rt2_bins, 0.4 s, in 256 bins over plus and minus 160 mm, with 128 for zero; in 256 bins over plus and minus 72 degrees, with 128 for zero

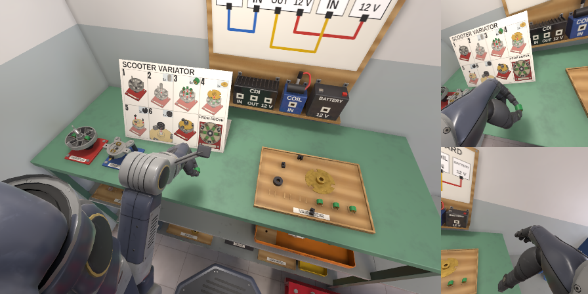R 338 -410 1130, 46 15 -87, 81 -46 36, 96, tips 15 -12 123, 21 106 124, 4 106 125, -13 107 122, -28 104 102. L 371 189 933, 16 -28 -94, -86 -50 0, 3, tips 15 -33 124, 16 -57 125, 6 -45 62, -10 -43 56, -22 -42 51. Base. Head 18 52. Camera 103 22 1423, 59 19 -78, 31 -95 0

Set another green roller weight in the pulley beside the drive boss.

0 128 128 128 128 128 128 0 128 128 128 128 128 128 128 128 128 128 128 128 128 128 128 122 201 137 135 131 139 255 128 128 128 128 128 128 128 128 128 128 128 128 128 128 128 128 128 128 128 128
